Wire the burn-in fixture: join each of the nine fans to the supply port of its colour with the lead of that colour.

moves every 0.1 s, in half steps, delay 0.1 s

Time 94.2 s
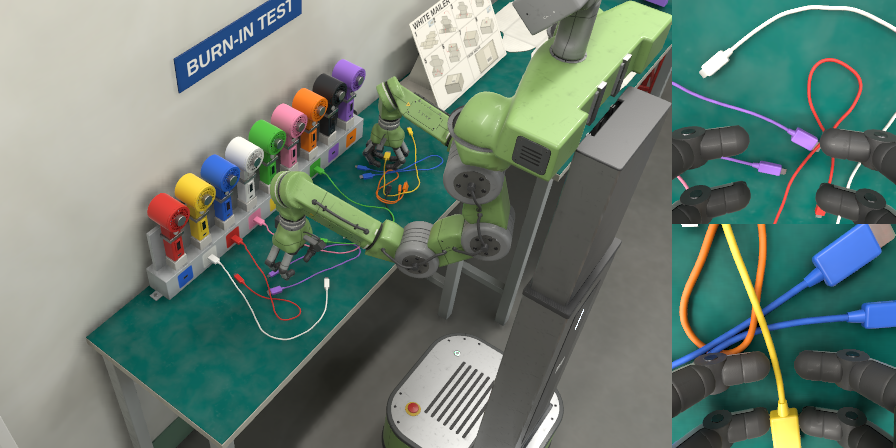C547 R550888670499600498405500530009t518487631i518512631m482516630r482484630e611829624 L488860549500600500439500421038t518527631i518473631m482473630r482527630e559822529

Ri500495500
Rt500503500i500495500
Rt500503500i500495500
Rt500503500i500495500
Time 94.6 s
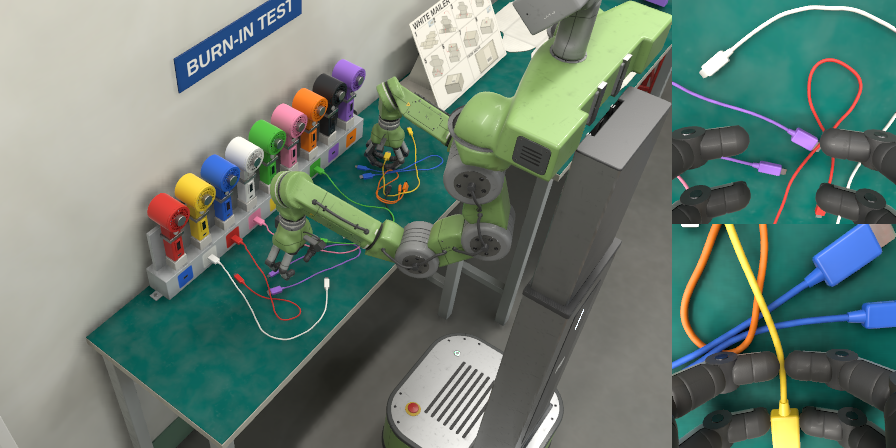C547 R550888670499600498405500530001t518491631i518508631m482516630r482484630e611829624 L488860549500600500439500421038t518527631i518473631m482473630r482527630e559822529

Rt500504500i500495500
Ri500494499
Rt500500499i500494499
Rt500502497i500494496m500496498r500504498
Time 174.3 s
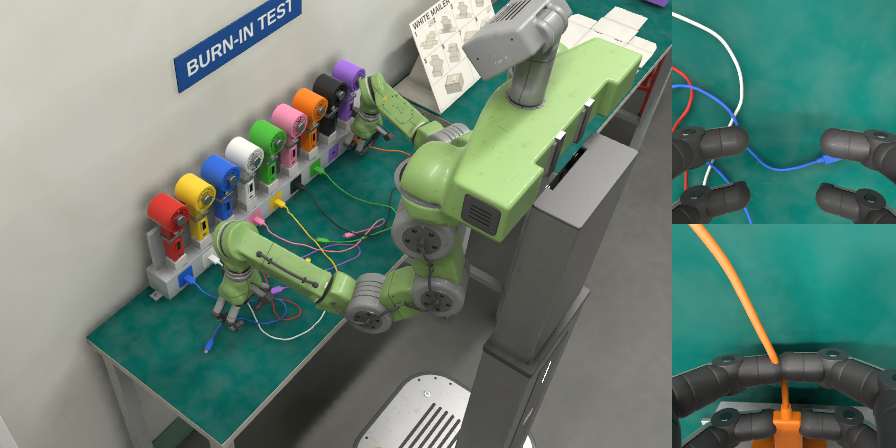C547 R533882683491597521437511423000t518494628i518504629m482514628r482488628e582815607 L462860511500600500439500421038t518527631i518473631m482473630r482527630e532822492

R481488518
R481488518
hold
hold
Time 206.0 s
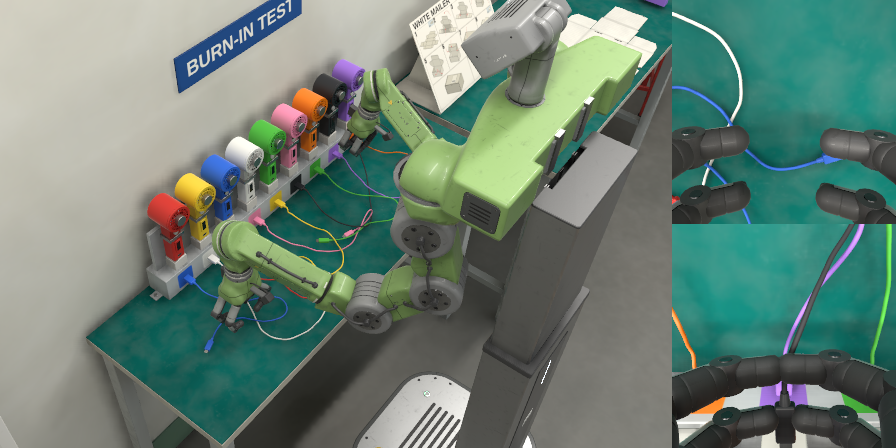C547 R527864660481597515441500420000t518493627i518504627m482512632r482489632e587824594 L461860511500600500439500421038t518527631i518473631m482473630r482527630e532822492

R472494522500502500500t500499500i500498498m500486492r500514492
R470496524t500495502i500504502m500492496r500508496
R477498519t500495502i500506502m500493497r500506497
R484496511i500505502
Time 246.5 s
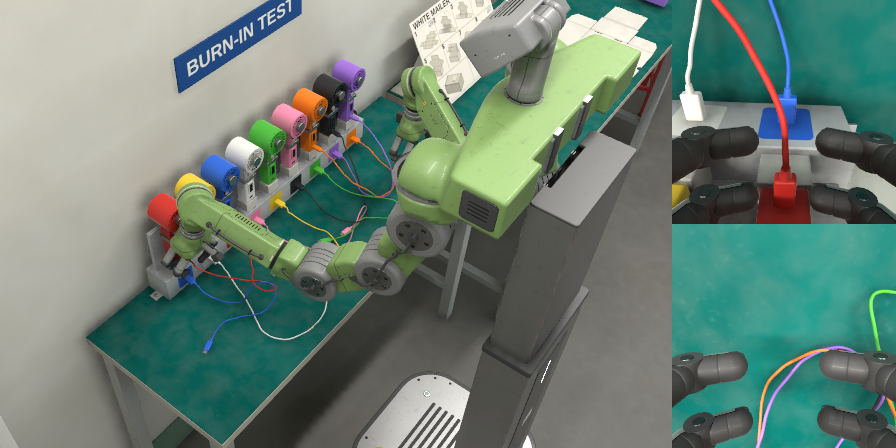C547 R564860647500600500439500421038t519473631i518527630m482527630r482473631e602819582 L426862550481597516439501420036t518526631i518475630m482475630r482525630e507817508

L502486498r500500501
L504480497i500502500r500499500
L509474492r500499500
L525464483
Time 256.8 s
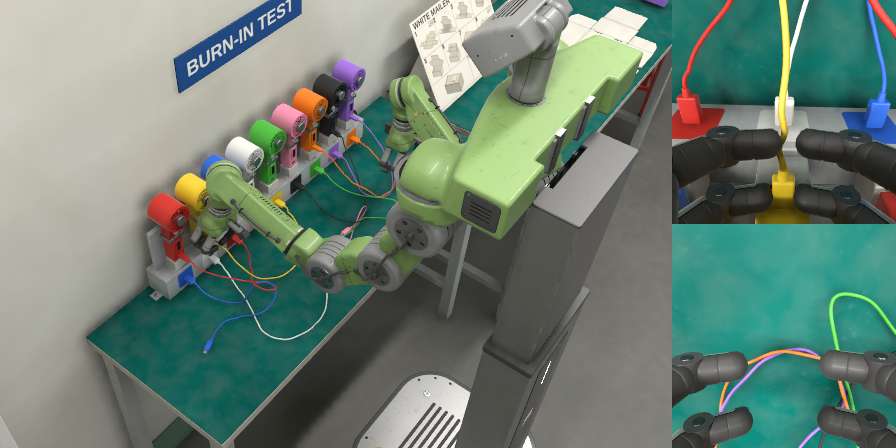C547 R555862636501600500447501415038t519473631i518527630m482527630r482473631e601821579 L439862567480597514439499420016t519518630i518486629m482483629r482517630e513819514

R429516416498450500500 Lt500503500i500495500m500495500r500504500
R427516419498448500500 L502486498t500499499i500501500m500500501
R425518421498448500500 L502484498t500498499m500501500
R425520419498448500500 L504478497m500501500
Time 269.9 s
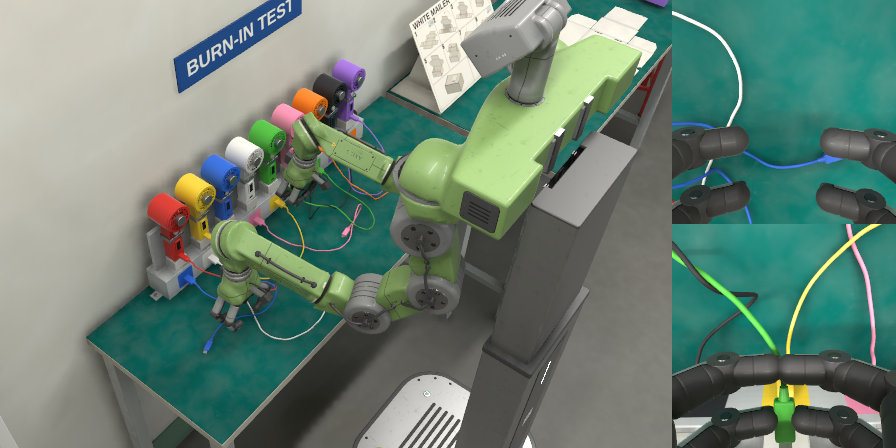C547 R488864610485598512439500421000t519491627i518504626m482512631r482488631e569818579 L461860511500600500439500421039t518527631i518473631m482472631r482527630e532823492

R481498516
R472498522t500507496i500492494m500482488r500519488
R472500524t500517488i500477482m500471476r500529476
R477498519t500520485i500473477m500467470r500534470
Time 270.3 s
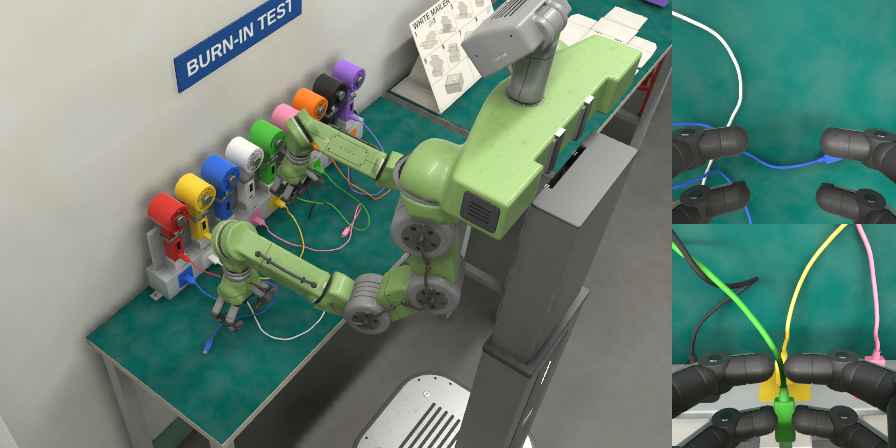C547 R482864614485598511439500421000t519492626i518504625m482512631r482488631e563815582 L461860511500600500439500421039t518527631i518473631m482472631r482527630e532823492

R484498513t499513491i500480484m500468473r500532473
R491496508t499510495i500484489m500472479r500528479
R497498505t499506497i500489493m500477484r500523484
R499496504500500502500t500502499i500494496m500482489r500518489
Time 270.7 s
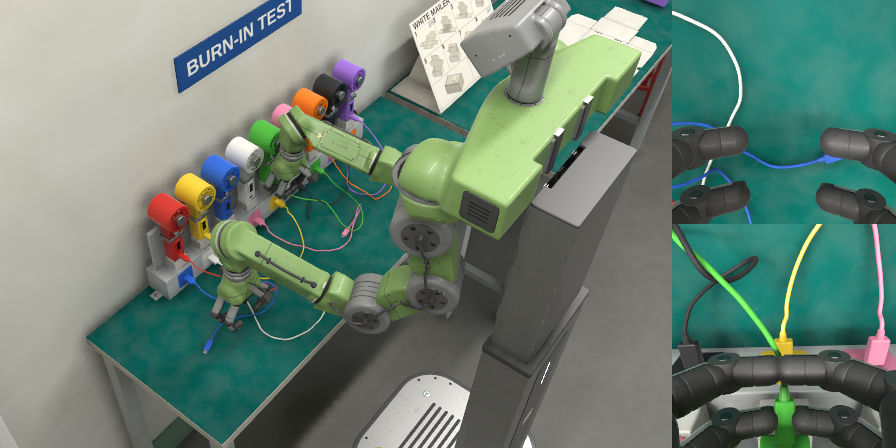C547 R479864616485598511439500421000t518493626i518504626m482512631r482488631e561813583 L461860511500600500439500421039t518527631i518473631m482472631r482527630e532823492

R499490504t500498501i500500499m500488493r500512493
R499486504501500504500t500494503i500506503m500494497r500506497
R499484504t500494503i500507504m500495498r500505498
R497488505503500504500t500496502i500505503
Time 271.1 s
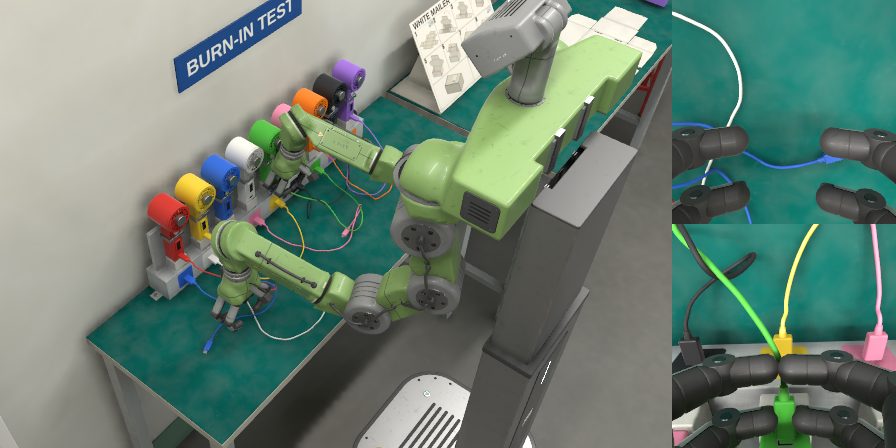C547 R479862616483598512439499421004t518488629i518508628m482512631r482488631e561813583 L461860511500600500439500421039t518527631i518473631m482472631r482527630e532823492

R495492505505500505500t500508495i500489493m500481488r500519488
R493496505505500505500t500518488i500476481m500471477r500529477
R491496508t500520485i500473476m500466470r500533470
R490496510t500516489i500477480r500534470
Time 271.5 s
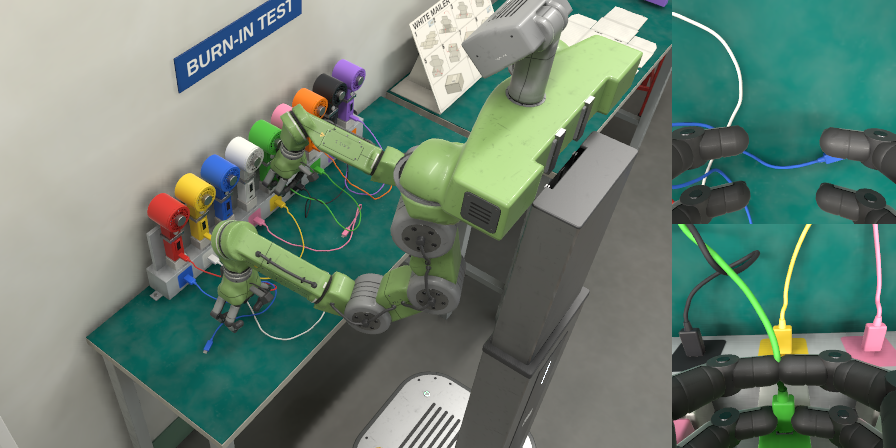C547 R478861616481597514439500421000t518493625i518503625m482512631r482488631e562814582 L461860511500600500439500421039t518527631i518473631m482472631r482527630e531823492

R490496512500500502500t501515491i500477482
R488496513i500477481
R485496515
R485494515500500500500t499515489i500476479
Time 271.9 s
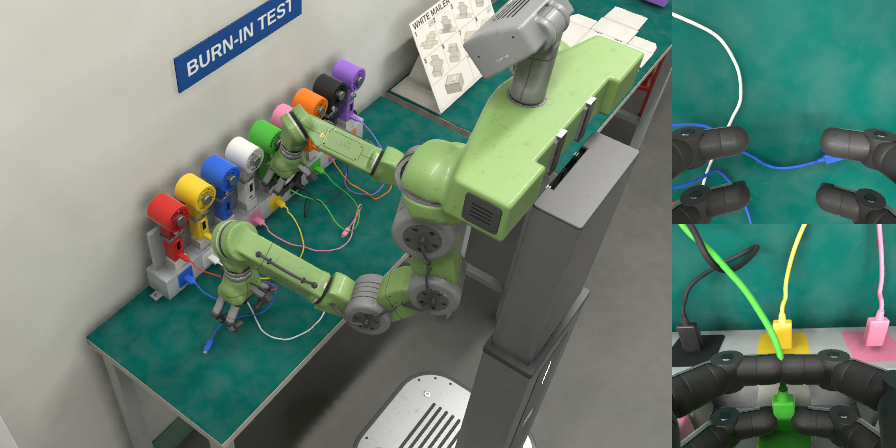C547 R477862617479597515439499421000t519494626i518504626m482512631r482488631e562814583 L461860511500600500439500421039t518527631i518473631m482472631r482527630e531823492

R483494516
R481494518i500475479
hold
hold
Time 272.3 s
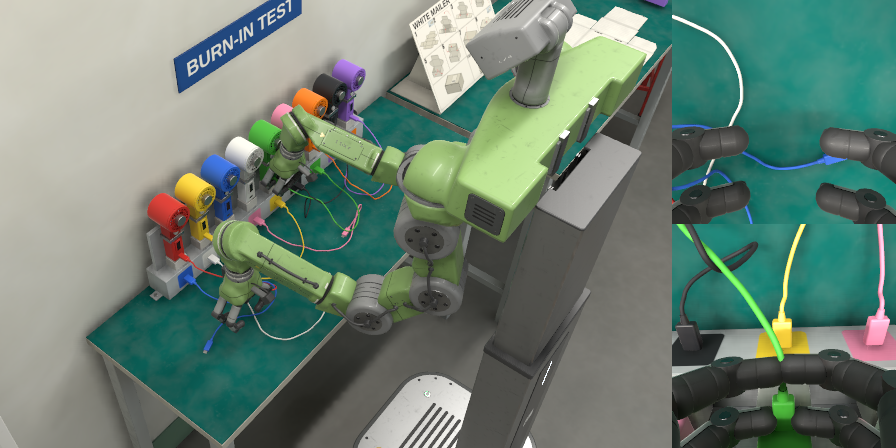C547 R477862617479597515439499421000t517494626i518504627m482512631r482488631e561813583 L462859511500600501439500421039t518527631i518473631m482472631r482527630e531823492

hold
R488494513t501515490i500476479m500467472r500534471 L477516507498498500500
R493494507t501508495i500486489m500477483r500524482 L457530508498490500500e469502506
R497492505t500491503i500507500m500499496r500502495 L457528508500462498500
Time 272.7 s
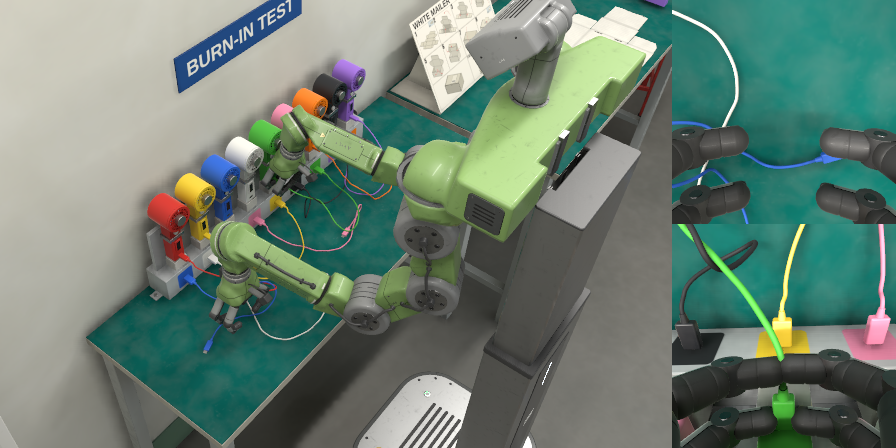C547 R477862617479597516439499421000t518494626i518504627m482512631r482488631e561814583 L457863511500600500441500419039t518527631i518473631m482472631r482527630e528823493

R502492502t500480505i500522503m500514499r500487499 L470520504500436498500
R502490502t500477506i500525504m500517500r500484500 L482512501500424500500
R502488500t501483504i500520503m500517501r500483501 L486508501500422500500
Rt501494501i500508501m500507501r500492501 L488508500500422500500
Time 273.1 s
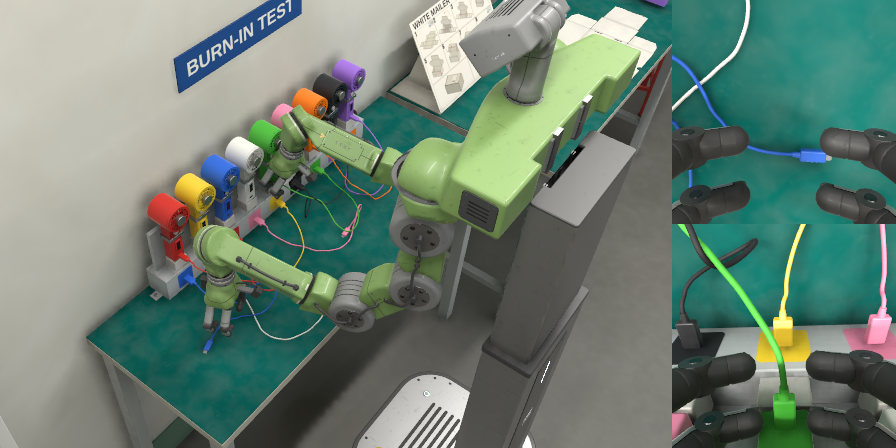C547 R477862618479596516439500421033t518474631i518523630m482524630r482477630e562814582 L452866513501600500482500402039t518527631i518473631m482472631r482527630e524824494

R502486500t501500500i500501500r500498500 L488508500500420500500
R504480499t500502498m500499500r500501500 L488508500500420500500
R509470494m500499500 L488508500500422500500
R522458486 L488508500500422500500
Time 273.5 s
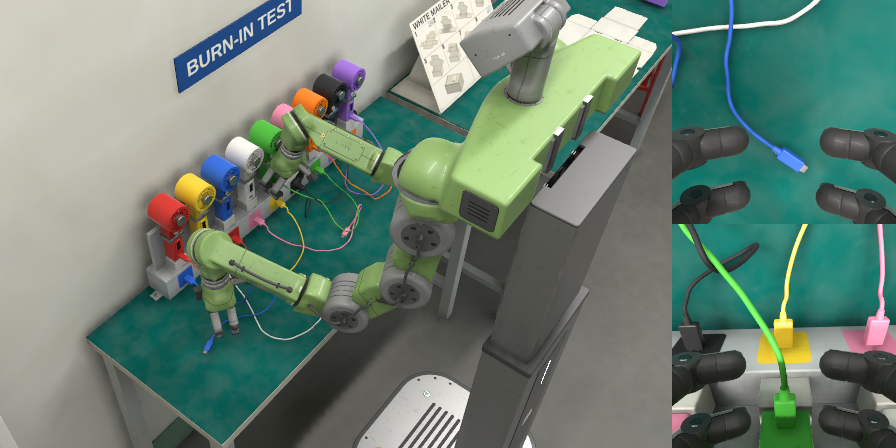C547 R478859617479596516439500421039t519472630i518527630m482528630r482472630e563814582 L448869513502600501545500411039t518527631i518473631m482472631r482527630e520825494

R539458472t500501500 L486508501502422500500
R565466455497500496500 L486510503502422500500
R587472442497500496500 L484510503502424500500
R607484453497500494500 L484510501500438500500
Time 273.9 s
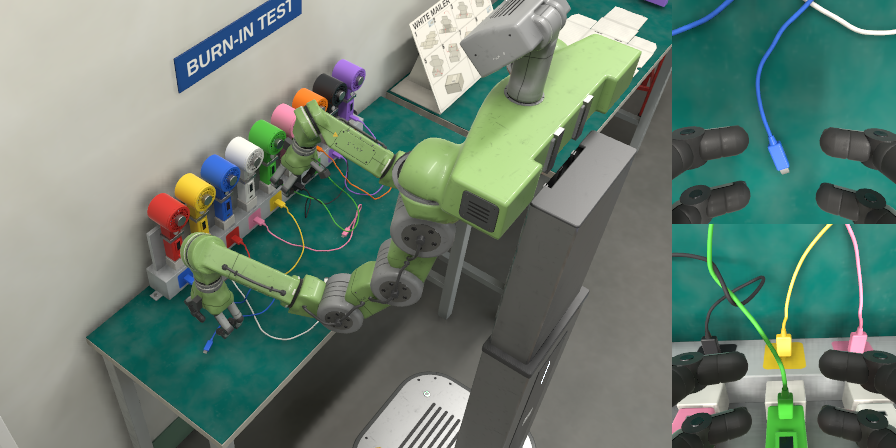C547 R487852610479597515439499421038t519473630i518527630m482528630r482472630e568816579 L445871513502600502582500443039t518527631i518473631m482472631r482527630e518826494

R618494477494500491500 L484510501500456502500
R618504518492500489500 L490506502500478502500
R614510549492500489500 L498500500500492502500
R609516566494500489500
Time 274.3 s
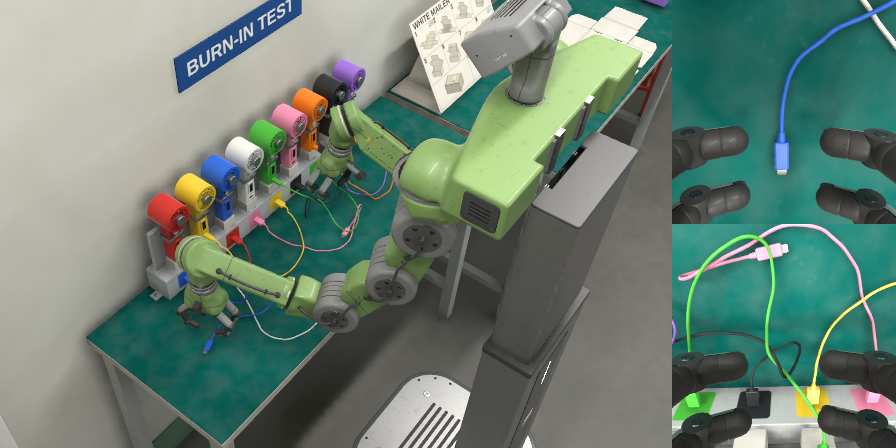C547 R511851608484598511439499420038t519473630i518527630m482527630r482472630e585822575 L442873513501600503595500468039t518527631i518473631m482472631r482527630e515826495

R606516573493500487500 L502498502
R604516573493502487500
R604516573494502489500
R604516573494500489500
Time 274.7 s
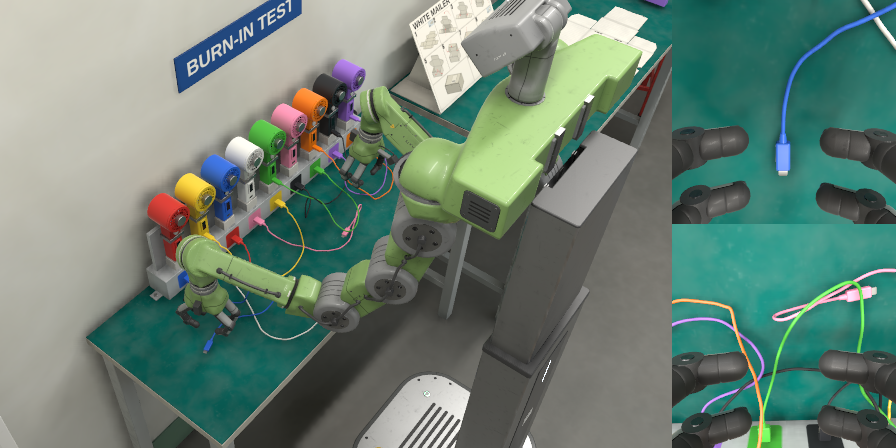C547 R532855623491599506439499421038t519473630i518527630m482527630r482472630e595822576 L442873514501600503595500468039t518527631i518473631m482472631r482527630e516826495

R604516573494500489500
R604516573494500489500
R600514572494500491500
R585512559497500493500
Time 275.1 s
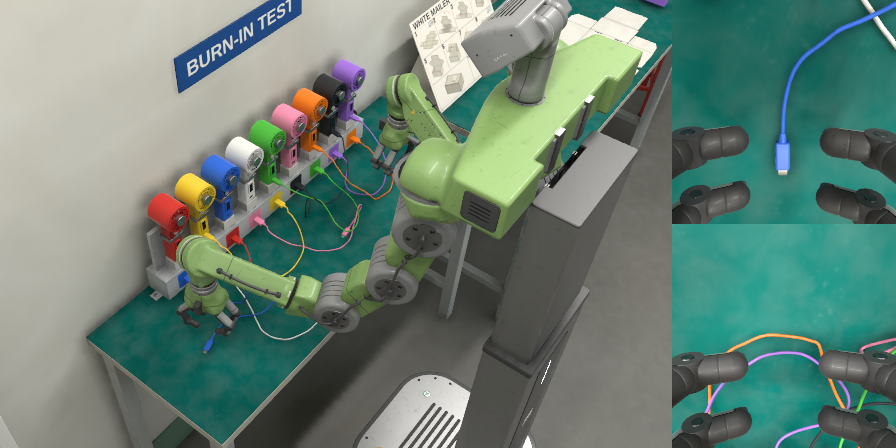C547 R554858638497600501439499421038t519473630i518527630m482527630r482472630e600820579 L442873513501600503595500468039t518527631i518473631m482472631r482527630e516826495

R566510544
R539506523
hold
hold
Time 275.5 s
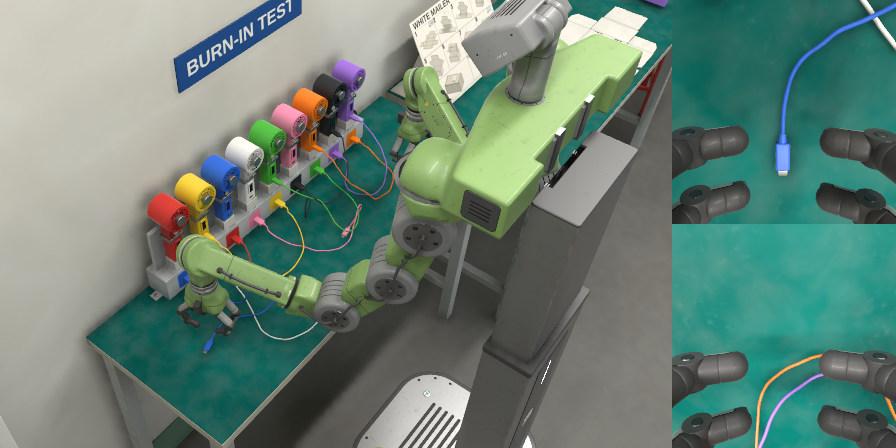C547 R565860646499600500439499421038t519473630i518527630m482527630r482472630e602820582 L442873514501600503595500468039t518527631i518473631m482472631r482527630e516826495

R502498500
L502500498t500498500i500503500m500503500r500497500
L502510500t500496500i500505500m500505500r500495500
L500524500500498500500i500505500m500505500r500495500
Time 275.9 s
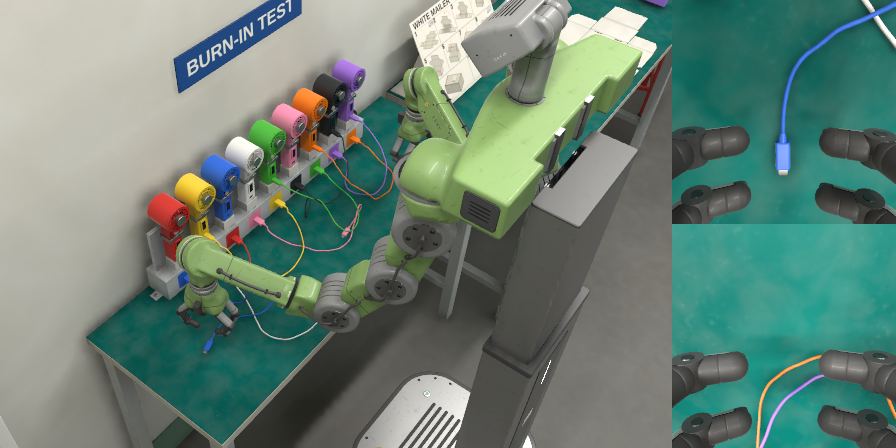C547 R565860646500600500439500421038t519473630i518527630m482527630r482472630e602820582 L442874513501600503595500468035t518525631i518475631m482475631r482525630e516826495

L500538500498496500500t500497500i500505500m500505500r500495500
L500546498498496500500t500498500i500504500m500504500r500496500
L502542500498496500500t500498499
L502532500t500497499i500503500m500503500r500497500
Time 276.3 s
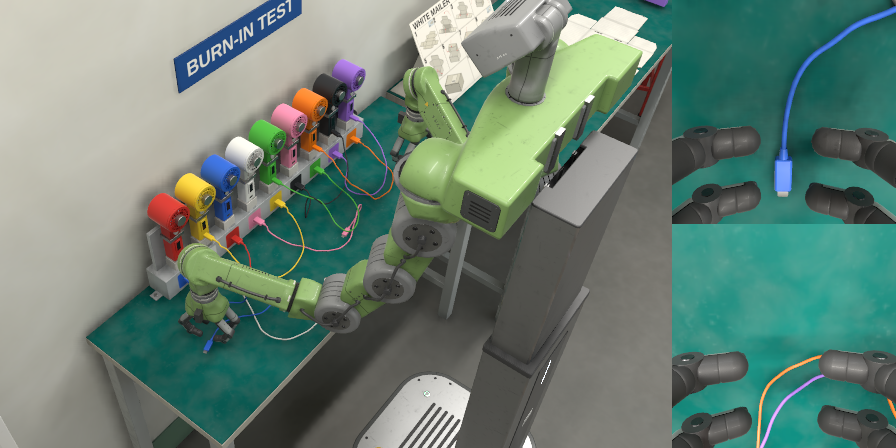C547 R565860646500600500439500421038t519473630i518527630m482527630r482472630e602820582 L442883513501600502596500471026t518522631i518480630m482480631r482520630e516827495

L502526500t500496500
L502522498t500499500i500503499m500503499r500497499
L502518500i500502500m500502500r500498500
L502510500i500501500m500501500r500499500
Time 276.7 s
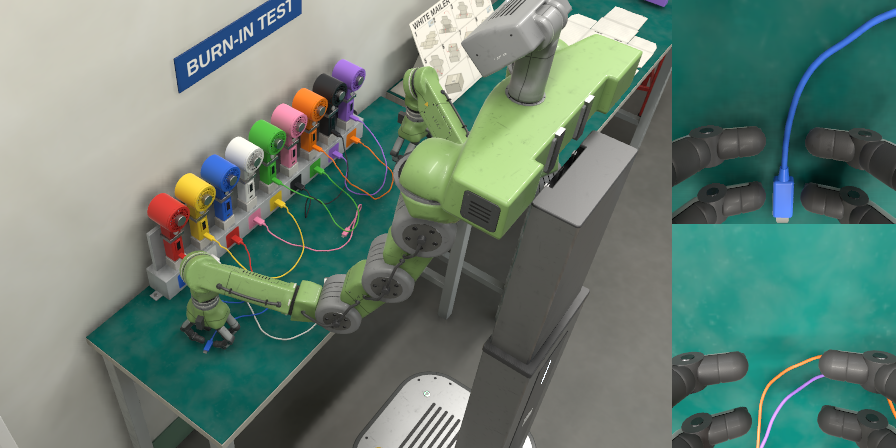C547 R565860646500600500439500421038t519473630i518527630m482527630r482472630e602820582 L442888513501600502596500471021t518519630i518483630m482482630r482517630e517827495

Lt500498499i500503499m500503499r500497499
L502502500t500495498i500507497m500507497r500493497
hold
Lt500495498i500507497m500507497r500493497
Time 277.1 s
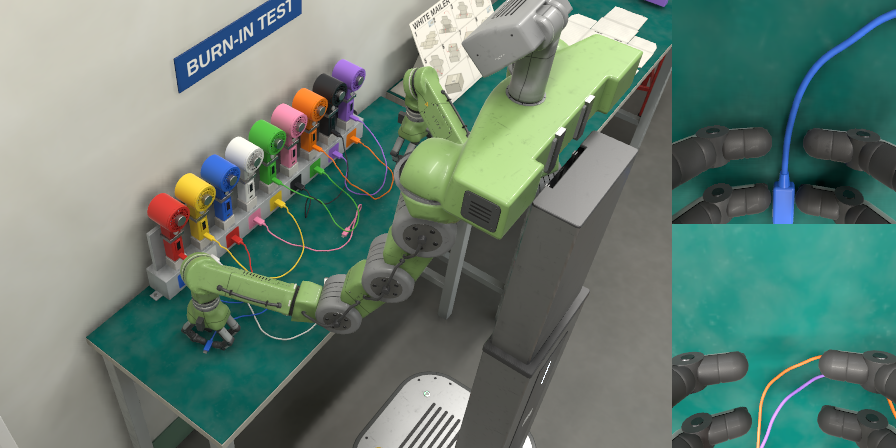C547 R565860646500600500439500421038t519473630i518527630m482527630r482472630e602820582 L442889514501600502596500471012t518516629i518488628m482487628r482513628e517827495

Lt500496499i500505498m500506498r500494498
hold
Lt500497500i500503500m500507498r500493498
Li500502500
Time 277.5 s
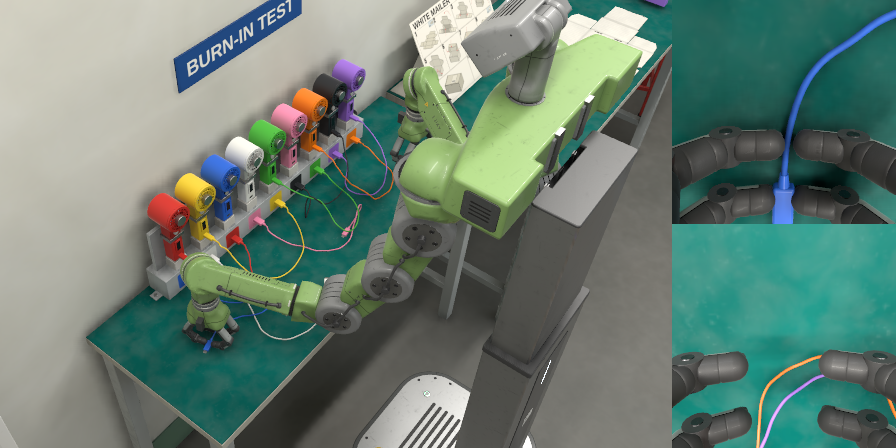C547 R565860646500600500439500421038t519473630i518527630m482527630r482472630e602820582 L442889514501600502596500471003t518512628i518493626m482488628r482512628e517827495

Lt500499500
Lt500497500i500503500m500509497r500491497
Lm500510497r500490497
L502502498i500503499
Lt500497499i500504499m500511496r500489496
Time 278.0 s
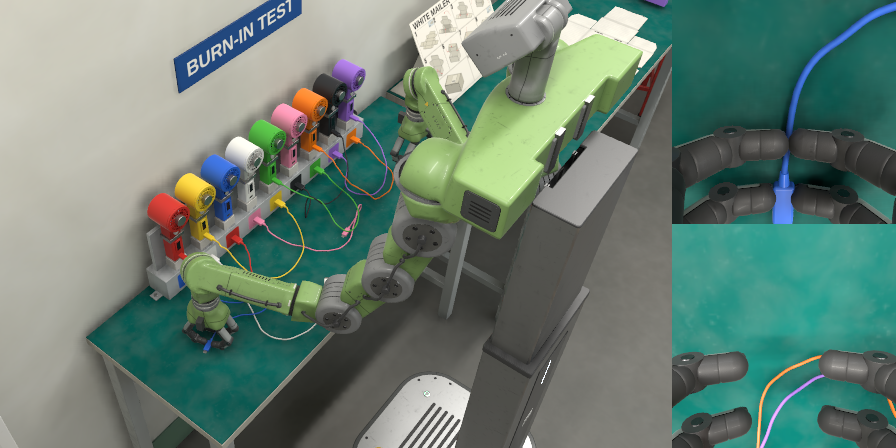C547 R565860646500600500439500421038t519473630i518527630m482527630r482472630e602820582 L442888514500600502596500471000t518509629i518494627m482488630r482512630e517827495

hold
Lt500496498
Li500505498r500488495
hold
Lm500512495
Lt500495497i500507497m500513494r500486494
L502500498t500488492i500516489m500523486r500477486
L502492498t500481486i500525479m500532475r500468475
L502470500500502500500t500479484i500527476m500534471r500466471
L505444503500506500500t500479483i500528475m500534470r500465470
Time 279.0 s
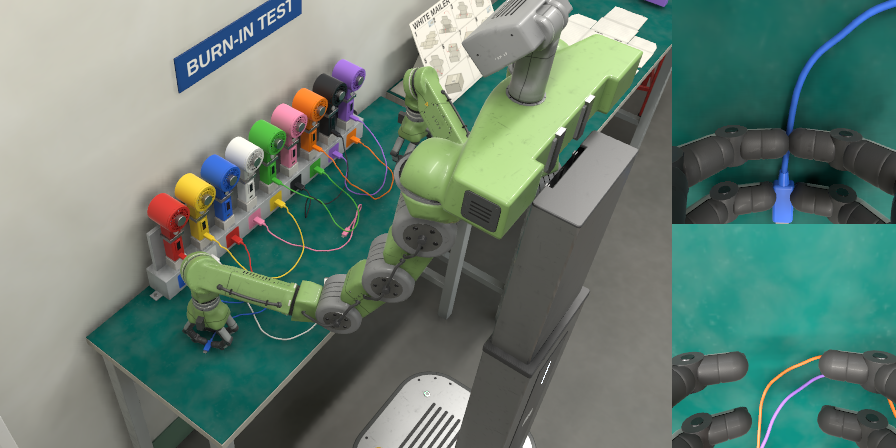C547 R565860646500600500439500421038t519473630i518527630m482527630r482472630e602820582 L442888513501600501596500471000t519509629i518495628m482488631r482512631e517827495

L515426515498524500500m500535470
L527418533494550503500
R502500500 L541430551491566504500m500535469r500465469
L549452562491572504500
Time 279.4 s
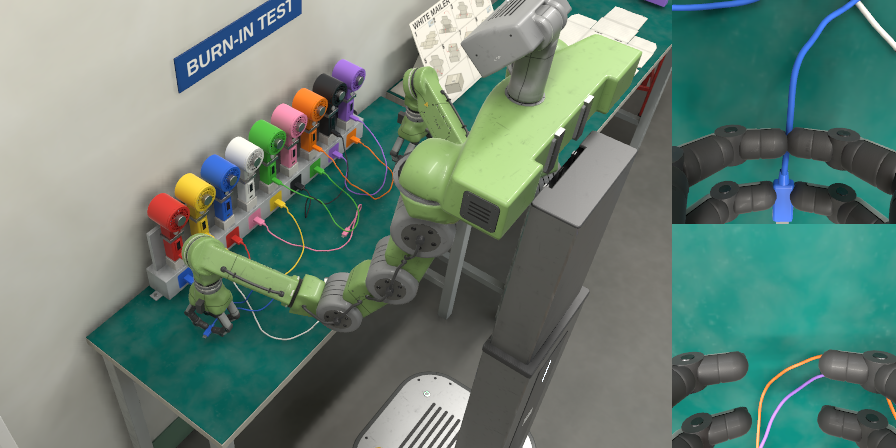C547 R565860646500600500439500421038t519473630i518527630m482527630r482472630e602820582 L445872518498600499586501448000t519508630i518494628m482488631r482512631e519826497

L552472567493576505500t500479483
L552482567493578507500
L553488563495578507500
L551488561498576509500i500529474
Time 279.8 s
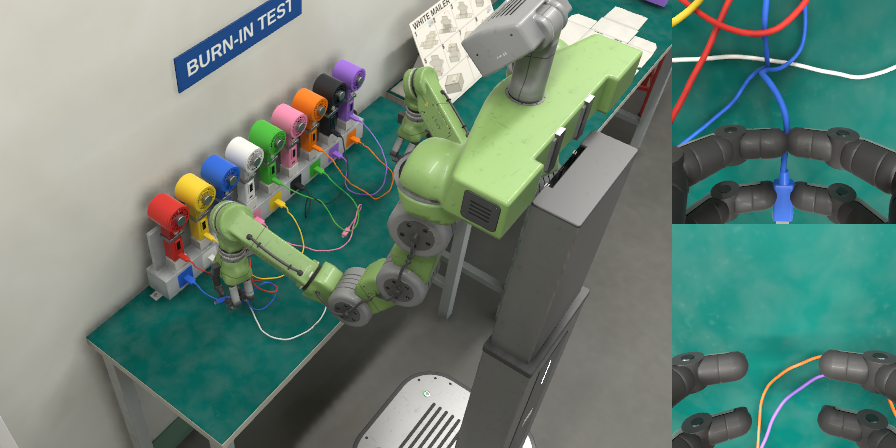C547 R565860646500600500439500421038t519473630i518527630m482527630r482472630e602820582 L455866530492600496551500414000t519508630i518494628m482488631r482512631e525827500

L551488561498576511500
L551488563500576510500
L550488566502576510500
L544488571502576510500
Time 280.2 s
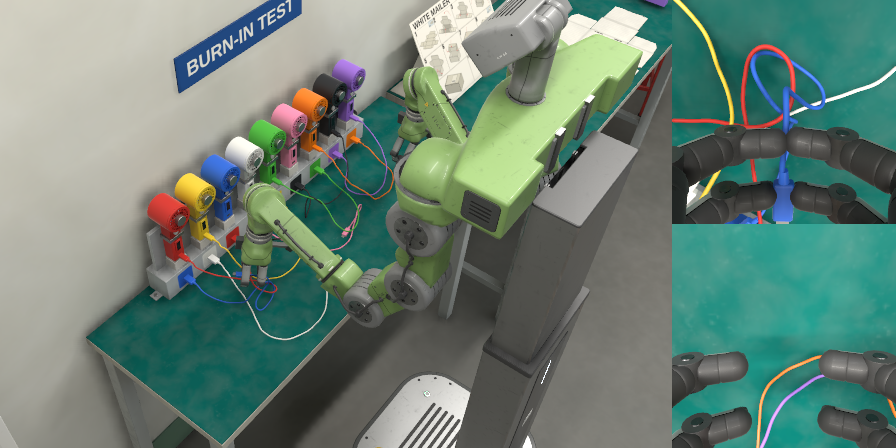C547 R565860646500600500439500421038t519473630i518527630m482527630r482472630e602820582 L465864544484599500498500400000t519507630i518494629m482488631r482512631e533829500

L526492582503572507500
L504496591505566507500
L477502590505546505500
L459504581502522502500
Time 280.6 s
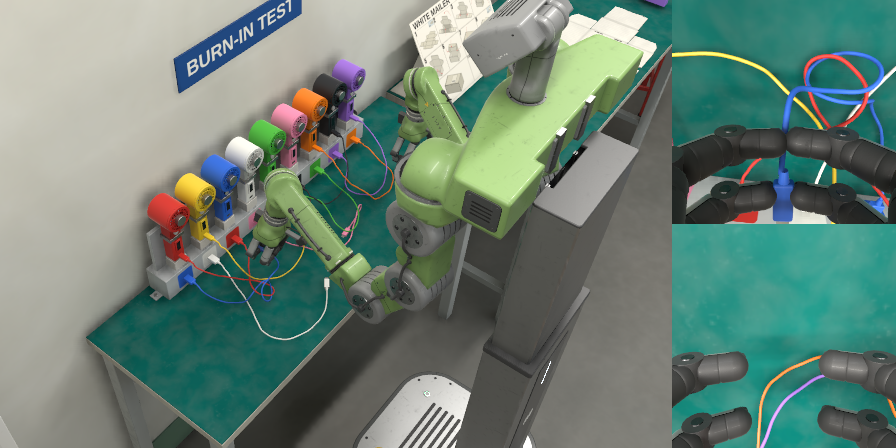C547 R565860646500600500439500421038t519473630i518527630m482527630r482472630e602820582 L471863561481597511447499415000t519507630i518494629m482488631r482512631e534828504

L456504557
L468502533
L484500511
L496498499502498502500
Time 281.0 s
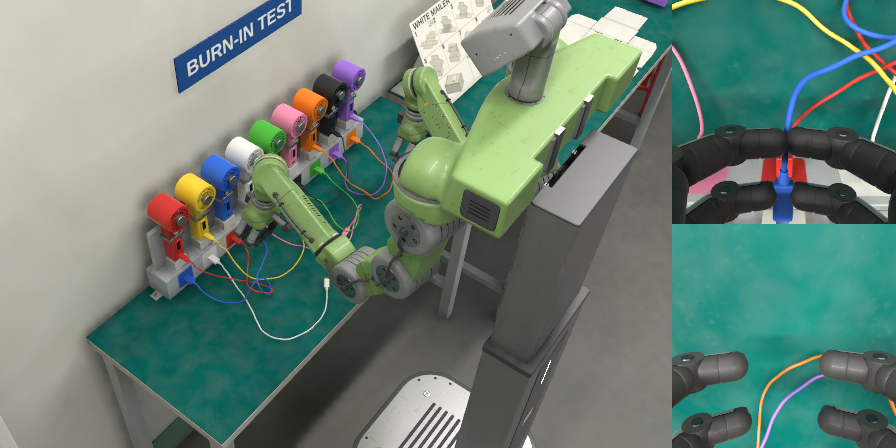C547 R565860646500600500439500421038t519473630i518527630m482527630r482472630e602820582 L463864575482597514439500421000t519507630i518494629m482488631r482512631e526825513

hold
hold
hold
hold
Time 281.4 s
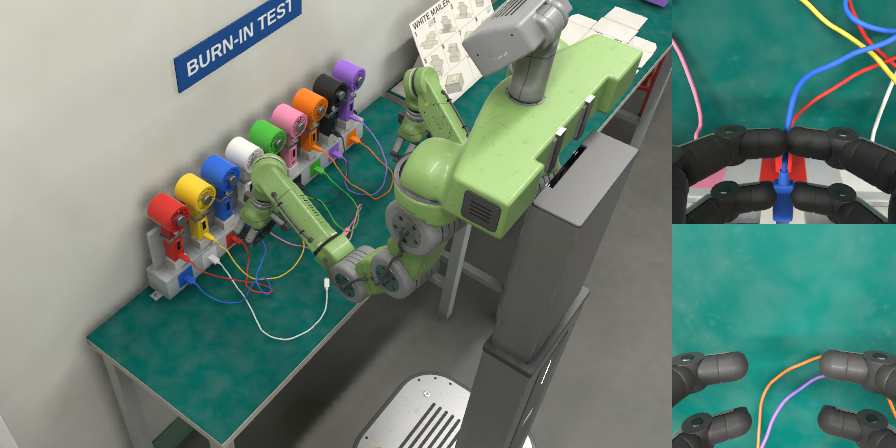C547 R565860646500600500439500421038t519473630i518527630m482527630r482472630e602820582 L463864575481597514439500421000t519507630i518494629m482488631r482512631e526825513

L500500498
L498500498
hold
hold
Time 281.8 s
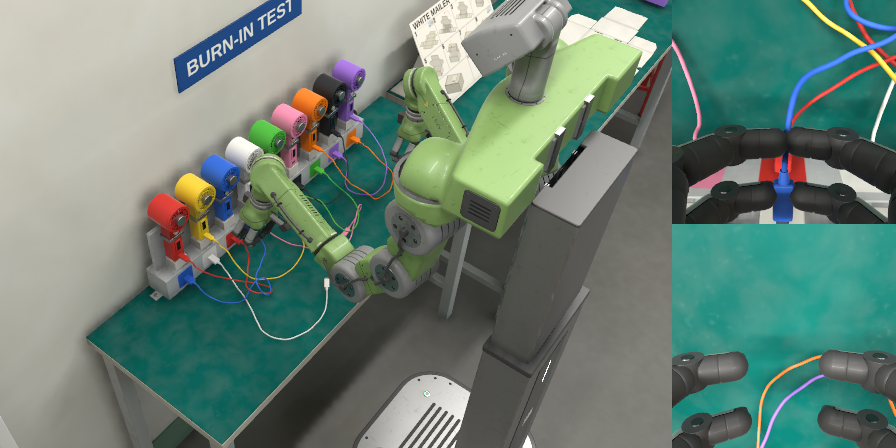C547 R565860646500600500439500421038t519473630i518527630m482527630r482472630e602820582 L462864575481597514439500420000t519507630i518494629m482488631r482512631e526824513

L487496507500502500500
L474494515500504500500
L469496520
L471498520500502502500
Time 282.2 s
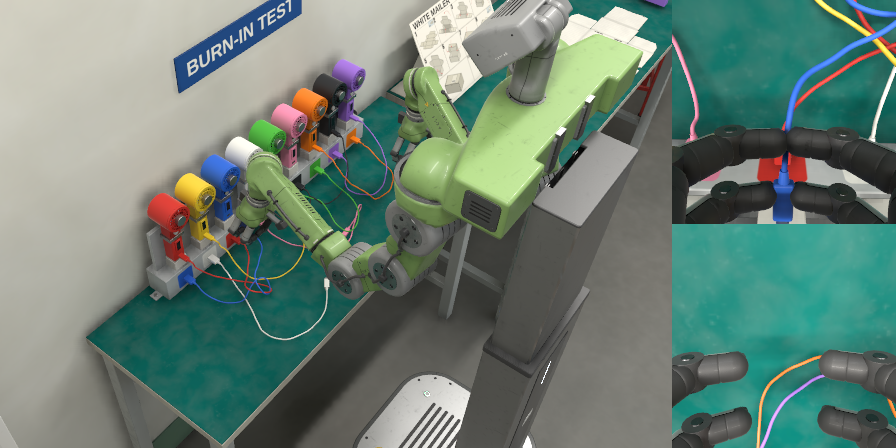C547 R565860646500600500439500421038t519473630i518527630m482527630r482472630e602820582 L459864577481597515438500421000t519507630i518494629m482488631r482512631e524823515

L478498514
L485496509
L493498503
L494498503
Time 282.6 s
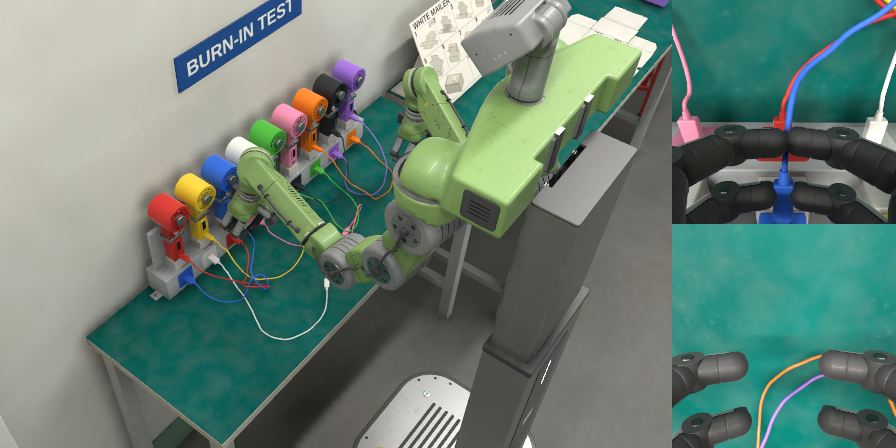C547 R565860646500600500439500421038t519473630i518527630m482527630r482472630e602820582 L454863581481597515437499422000t519507630i518494629m482488631r482512631e520820519

L496494503
L496490501
L496488501
L496488503
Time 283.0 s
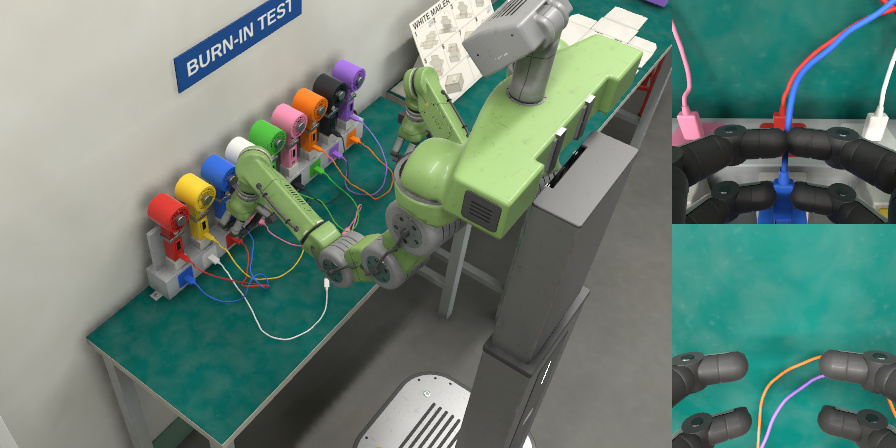C547 R565860646500600500439500421038t519473630i518527630m482527630r482472630e602820582 L454863581481597515438500422000t519507630i518494629m482488631r482512631e519820519

L493490503
L491490506m500535468r500464468
L487490509
L485490509
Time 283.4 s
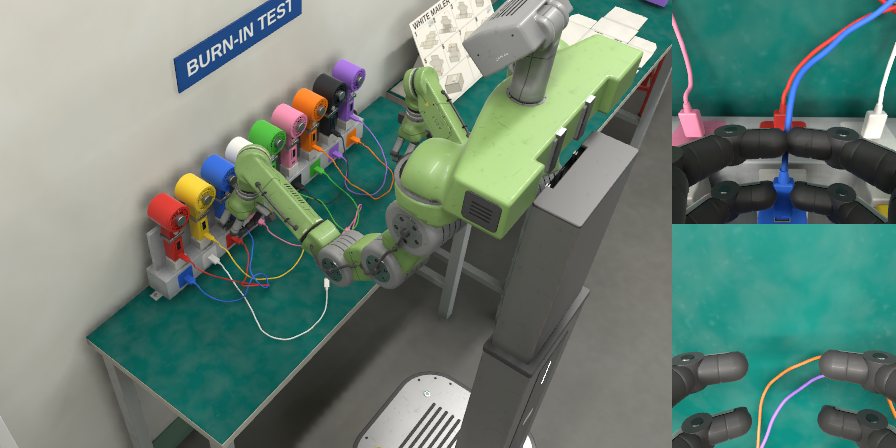C547 R565860646500600500439500421038t519473630i518527630m482527630r482472630e602820582 L454862581481597514438500422000t519507630i518494629m482488632r482512632e518819520

L484490511
L486494511500498500500
L484494511
L482496512
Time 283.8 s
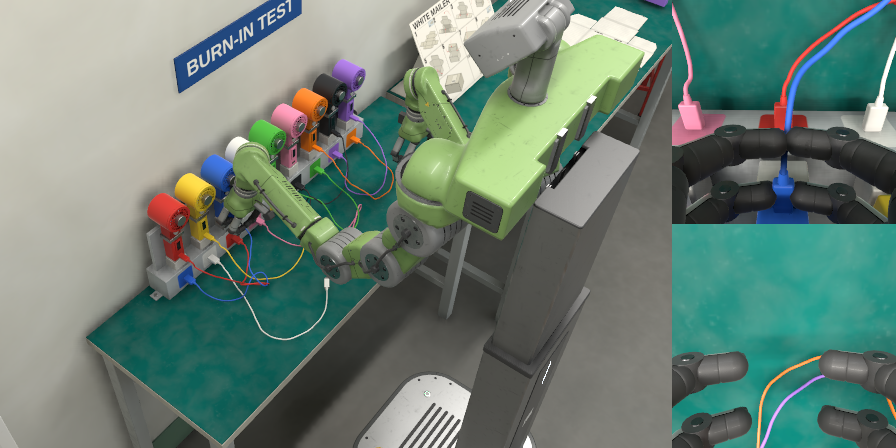C547 R565860646500600500439500421038t519473630i518527630m482527630r482472630e602820582 L453862583481597514438500421000t519507630i518494629m482488631r482512632e517818521

L480496512
L476496515
hold
hold
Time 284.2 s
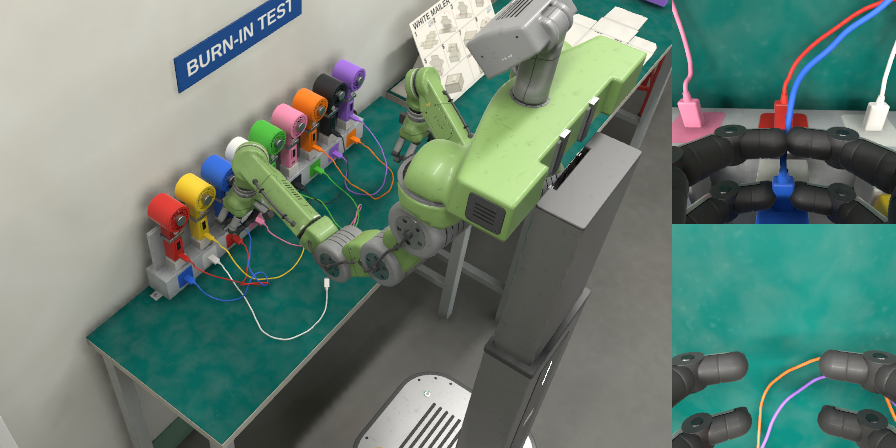C547 R566859645499600500439500421038t519473630i518527630m482527630r482472630e602820582 L452862583481597514438500421000t519507630i518494629m482488631r482512632e516817522

hold
hold
L487494507t499482485i500526478m500532473r500467473
L491494504t499496493i500510491m500516487r500484487
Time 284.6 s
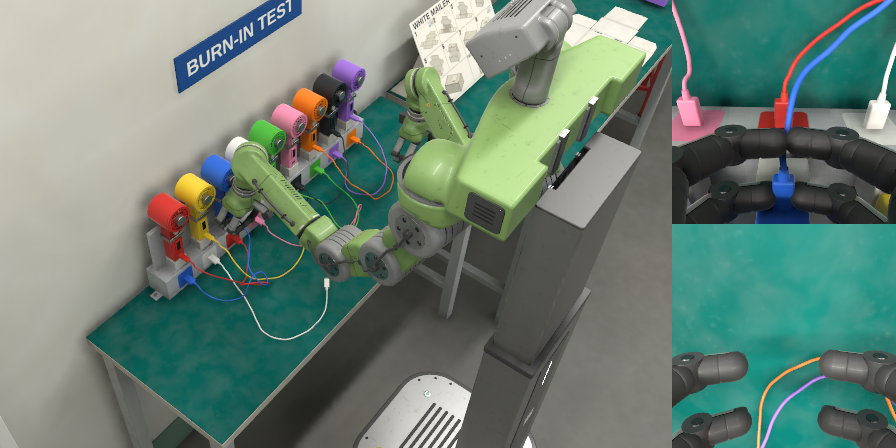C547 R566859645499600500439500421038t519473630i518527630m482527630r482472630e602820582 L452862583481597515438500421000t519507630i518494629m482488631r482512632e516817521

L496494501t500512500i500488500m500494497r500506497
L500492498t500519501i500479502m500485499r500515499
Lt501521503i500475504m500483501r500518501
L502490498t500511501i500483502r500513501
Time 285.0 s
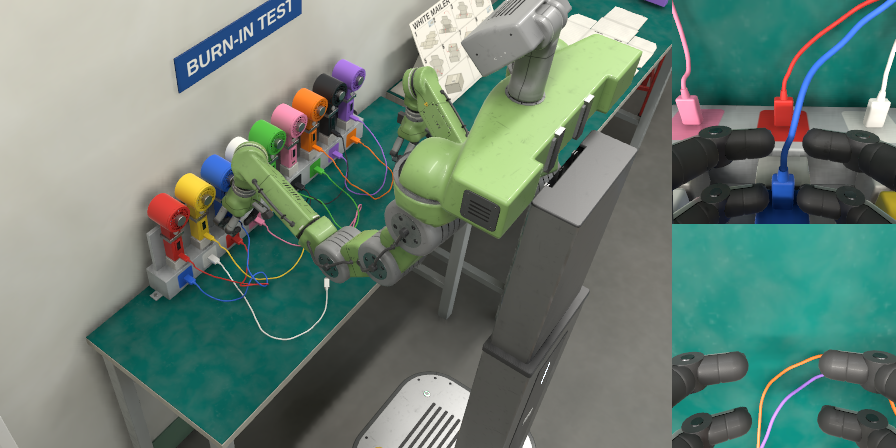C547 R565860646500600500439500421038t519473630i518527630m482527630r482472630e602820582 L451862583480597515438499421031t518525631i518478630m482477630r482523630e517818521

Lt500503500i500494501m500495501r500505501
L502488498t500499500
L504482497i500502500m500501500r500499500
L509474492t500499500
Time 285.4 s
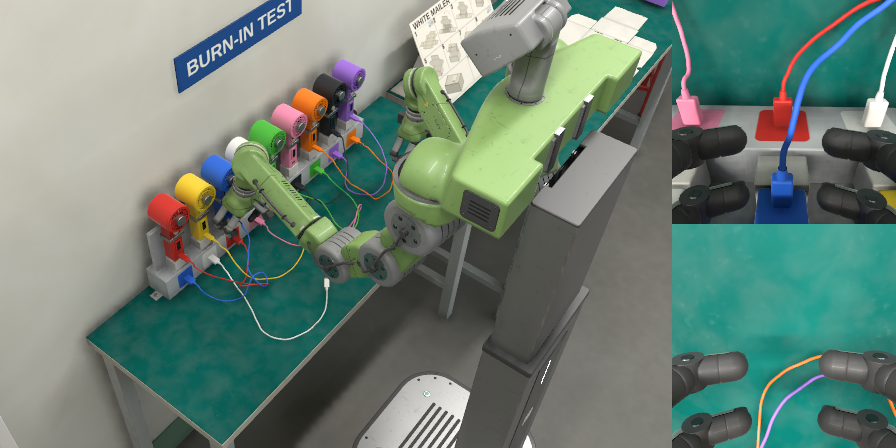C547 R565860646500600500439500421038t519473630i518527630m482527630r482472630e602820582 L452861583480597515438499421040t518528631i518472631m482472631r482528631e518818521

L521464484
L537462472
L560466454497504496500
L581474437497512496500
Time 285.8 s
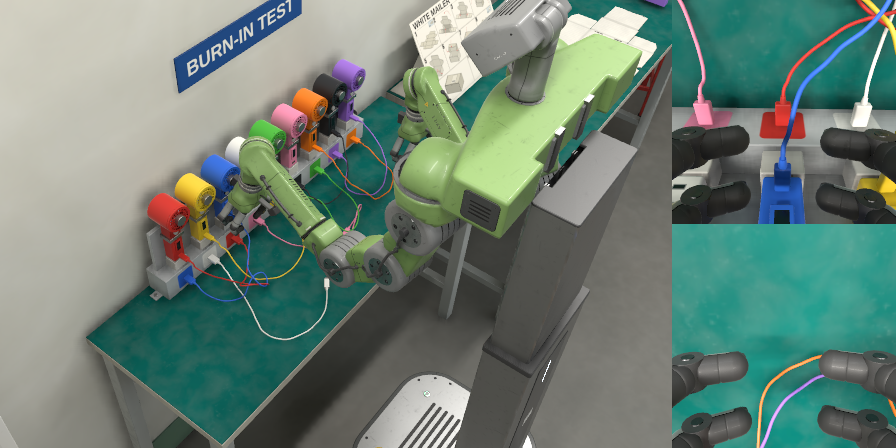C547 R565860646500600500439500421038t519473630i518527630m482527630r482472630e602820582 L459853577481597515437499422038t518527631i518473631m482473631r482527631e522820517

L592490431495526493500
L597508434489542488500
L593526443485550487500
L588540450484554489500
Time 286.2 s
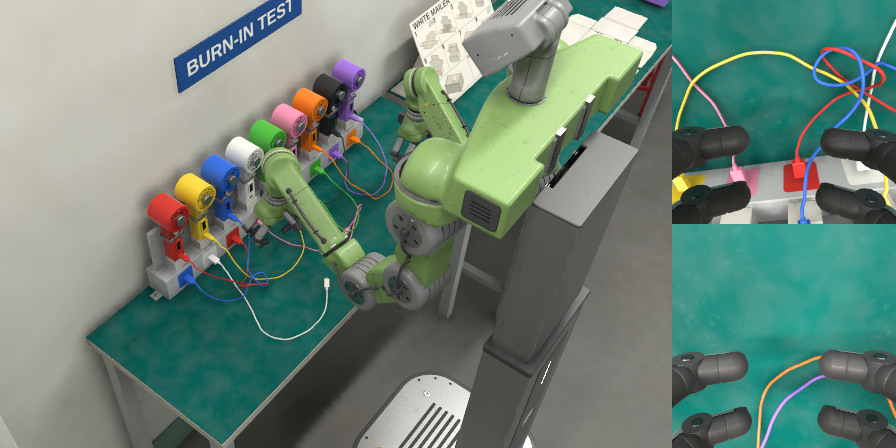C547 R565860646500600500439500421038t519473630i518527630m482527630r482472630e602820582 L479854564490599513419499441038t518527631i518473631m482473631r482527631e533825505

L587550456482556489500
L586556459482558491500
L588558458482554493500
L586556461485548495500
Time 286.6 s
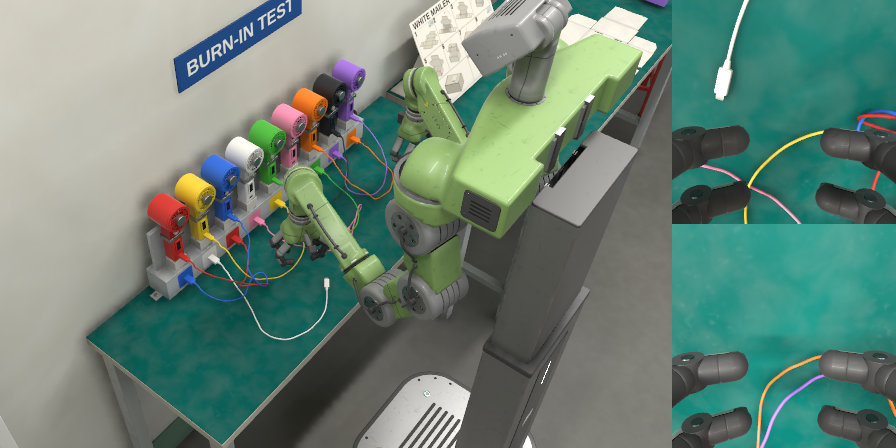C547 R565860646500600500439500421038t519473630i518527630m482527630r482472630e602820582 L497865555498600503402499478038t518527631i518473631m482473631r482527631e544827496

L575548465489536496500
L558536472493524497500
L531520484496512499500
hold
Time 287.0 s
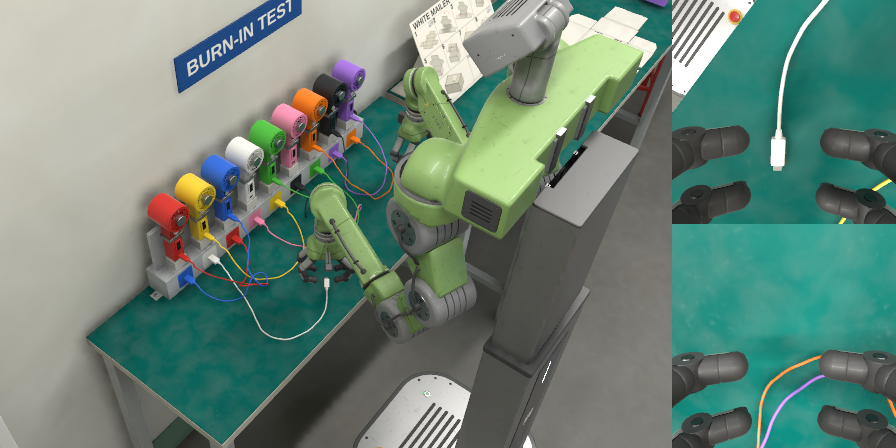C547 R565860646500600500439500421038t519473630i518527630m482527630r482472630e602820582 L509873549500600497400500497038t518527631i518473631m482473631r482527631e550828489

hold
hold
L500510500t500498500i500503500m500503500r500497500
L500524502502500500500t500496500i500505500m500505500r500495500
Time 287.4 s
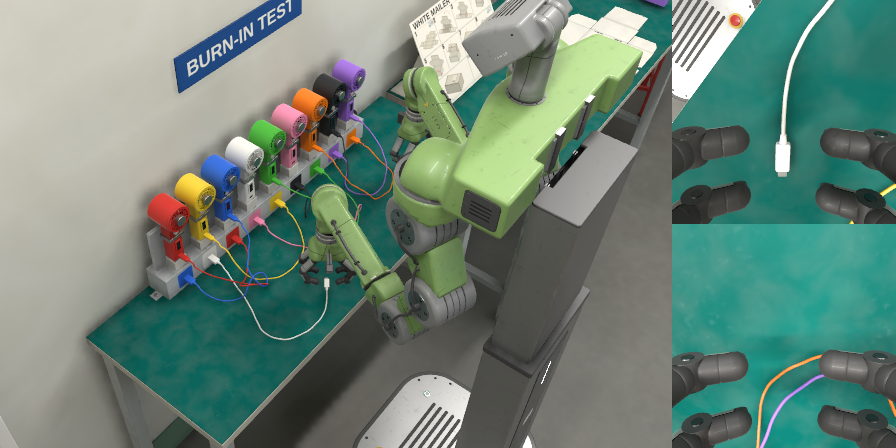C547 R565860646500600500439500421038t519473630i518527630m482527630r482472630e602820582 L509874549500600496400500498038t518527631i518473631m482473631r482527631e550828489

L502538500504500499500t500496500i500505500m500505500r500495500
L502546498t500496500i500505500m500505500r500495500
L502542498502500500500m500504500r500496500
L500532500t500498500i500504500m500504500r500496500
